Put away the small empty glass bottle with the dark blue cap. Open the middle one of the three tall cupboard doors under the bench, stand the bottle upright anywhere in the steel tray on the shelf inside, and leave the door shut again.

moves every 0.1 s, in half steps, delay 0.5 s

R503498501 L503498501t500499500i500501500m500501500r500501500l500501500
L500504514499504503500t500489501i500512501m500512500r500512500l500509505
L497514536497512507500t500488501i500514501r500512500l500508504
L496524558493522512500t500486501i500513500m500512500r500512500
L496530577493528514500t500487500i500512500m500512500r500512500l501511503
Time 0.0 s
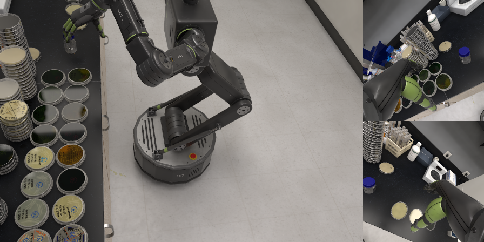C551 R408683581501600500401501484096t515488623i521606624m504606625r487607622l472604602e458669648 L437690493499600500599501516096t515512623i521394624m504394625r487393622l472396602e500674438

L498536588492530517500t500488500i500512500m500512500r500512500l500512502
L501536591493532519500t500495500i500505500m500510500r500510500l500505501e467502522
L504538589494534521500t500496500i500503500m500505500r500505500e468504524
L506538588496534519500t500499500m500500499r500503500l500501499e465508523
L506540585496534519500t500492500i500505500m500501500r500501500e463510527
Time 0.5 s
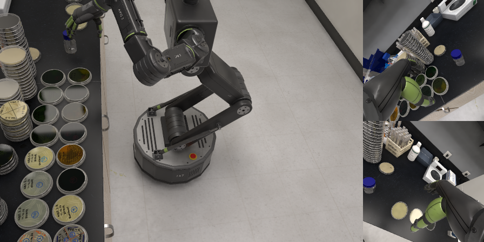C551 R408683581501600500401501484096t515488623i521606624m504606625r487607622l472604602e458669648 L435694502493600497600507504073t515497625i521411625m504408625r488408622l473407608e497674440

L508538584496534519500t500501500i500501500m500501500
L511540582496534519500t500493499i500504499m500504500
L513540578497534521500t500501500i500499500m500501500
L514540575498534523500i500498500
L514542572498532523500
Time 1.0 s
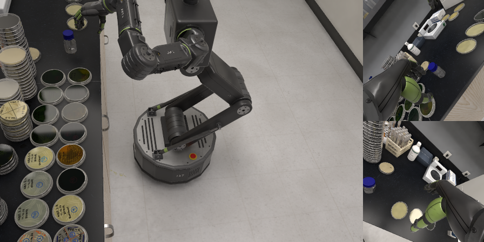C551 R408683581501600500401501484096t515488623i521606624m504606625r487607622l472604602e458669648 L434704526475597496594523474053t515488624i521420625m504419625r488420622l473417609e488675446

L517544568500532522500
L519546564500532522500e467540527
L520546559501532523500e472544526
L521548556499532524500
L523552549499532524500
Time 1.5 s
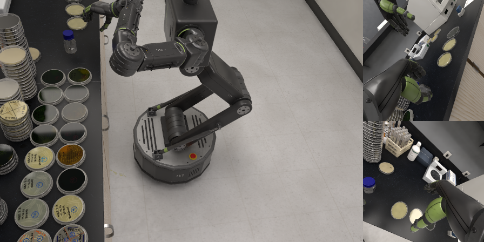C551 R408683581501600500401501484096t515488623i521606624m504606625r487607622l472604602e458669648 L436715547456590503575538446049t515485624i521421625m504421625r488420622l473418609e477680454

L523556542501532526500
L524562529502530528500
L527568518500528529500e504582492
L531574499497524531500e517580479
L533582478495520532500e535586462
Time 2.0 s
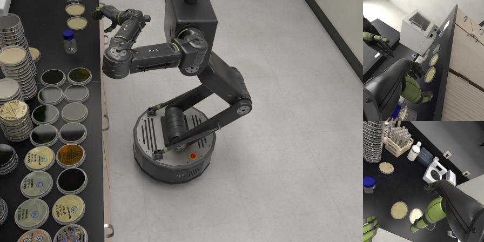C551 R408683581501600500401501484096t515488623i521606624m504606625r487607622l472604602e458669648 L439728565441579517546550427050t515485625i521421625m504421625r488420622l473418609e468692462

L534584453491514533500
L530582434487508531500
L530574422484502527500e573546430
L527566415483498526500e577528432
L525556408483496521500e581510434
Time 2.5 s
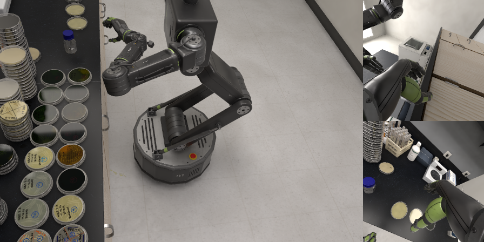C551 R408683582501600500401501484096t515488623i521606624m504606625r487607622l472604602e458668648 L446746570429562532513556418050t515485625i521420625m504421625r488420622l473418609e467713461

L522552403481492518500e588502434
L520546400479490516500e601502440
L519540398481490515500
L519534398480488513500e603486453
L518530397479488512500e599474461
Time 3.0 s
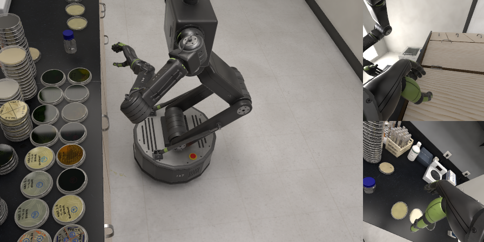C551 R408683581501600500401501484096t515488623i521606624m504606625r487607622l472604602e458669648 L453766551416546527496546411050t515485625i521421625m504421625r488420622l473418609e485729445

L517526395479488509500
L516522393480486506500
L516518393479486504500
L516512393479488504500
L515508396481488503500
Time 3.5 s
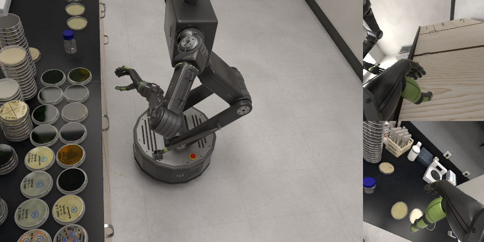C551 R408683581501600500401501484096t515488623i521606624m504606625r487607622l472604602e458669648 L458777523408538511500528404050t515485625i521421625m504421625r488420622l473418609e512728430

L513504405482488502500
L510500421487490502500
L509498441488494501500
L506500465493496500500
hold
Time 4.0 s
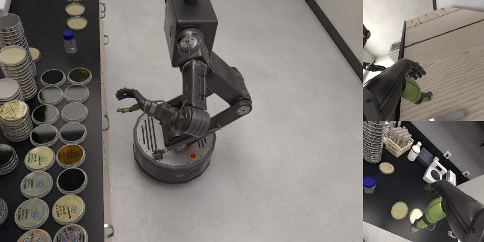C551 R408683581501600500401501484096t515488623i521606624m504606625r487607622l472604602e458669648 L462782493406533494510510401050t515485625i521421625m504421625r488420622l473418609e535716424

L500498500
hold
hold
hold
hold
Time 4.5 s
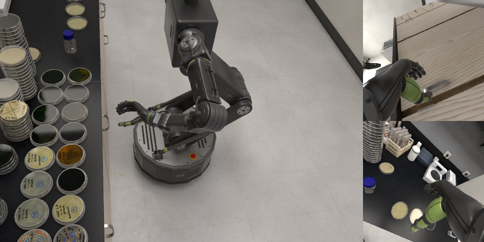C551 R408683581501600500401501484096t515488623i521606624m504606625r487607622l472604602e458669648 L465783477406531484516500401050t515485625i521421625m504421625r488420622l473418609e547708424

L499496503
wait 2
L498498501t500499500i500501500m500501500r500501500l500502500
L482504498t500495500i500505500m500505500r500505500l500505500
L462510494l500505500
L452514493t500495500i500505500m500505500r500505500l500505500
L452516493t500496500i500504500m500505500r500505500l500505500
L457514493t500496500i500504500m500505500r500505500l500505500
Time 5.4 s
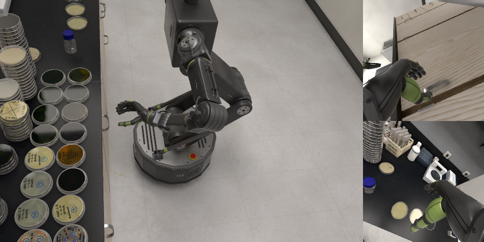C551 R408683581501600500401501484096t515488623i521606624m504606625r487607622l472604602e458669648 L465782477406531484517500401050t515485625i521421625m504421625r488420622l473418609e547708424

L465510494t500496500i500504500m500505500r500505500l500505500
L482504498t500495500i500504500m500505500r500505500l500505500
Lt500495500i500504500m500505500r500505500l500505500
Lt500495500i500504500m500505500r500505500l500505500
L501498502t500495500i500504500m500505500r500505500l500505500
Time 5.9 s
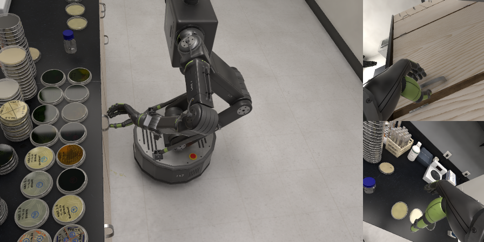C551 R408683581501600500401501484096t515488623i521606624m504606625r487607622l472604602e458669648 L454786475406531484517500401036t515479625i521428625m504429625r488428622l473426609e541712423

Lt500495500i500504500m500505500r500505500l500505500
Lt499495500i500504500m500505500r500505500l500505500
Lt499495500i500505500m500505500r500505500l500505500
Lt500495500i500505500m500505500r500505500l500505500
Lt500494500i500505500m500505500r500505500l500505500
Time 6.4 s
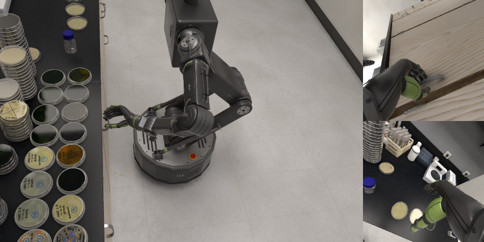C551 R408683581501600500401501484096t515488623i521606624m504606625r487607622l472604602e458669648 L450787474406531484517500401022t516472625i521434625m504437625r488436622l473434609e537714423

L504498502t500494500i500505500m500505500r500506500l500505500
L514498503t500498500i500505500m500504500l500503500
L529498507t500497499i500502500m500501500r500504500l501501500
L549498513500498500500t502484494i500507497m500502498l501501500
L565498519t503471488i499513494m500505497r501504498
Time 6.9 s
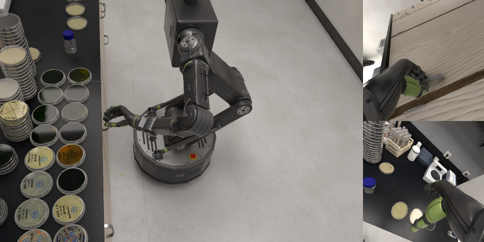C551 R408683581501600500401501484096t515488623i521606624m504606625r487607622l472604602e458669648 L450787474406531484517500401006t515464625i521441625m504445625r488444622l472442609e537714423

L577498526500498500500t505464482i499518492m500508496r501506497l500502499
L579498529500496500500i499518492m500506497l501503499
L580498533t503473486r500502499l503505498
L575500534i495515493m501503498l504505498
L574500535499496498500r499497502
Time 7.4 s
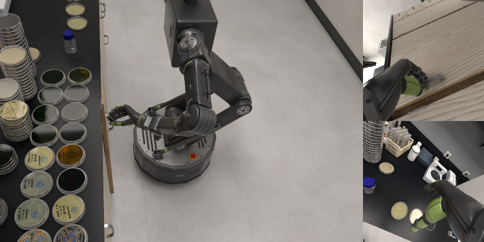C551 R408683581501600500401501484096t515488623i521606624m504606625r487607622l472604602e458669648 L457787476406531483517500402000t515461625i521444626m504449624r487449622l472445610e540713423

L573500538l504503499
L571498542502496499500i497517492l505503499
L570498544t504475486i498517492r500496503e498532504
L567498547502498499500t504475486i498517492r499496503l505502499
L563498544
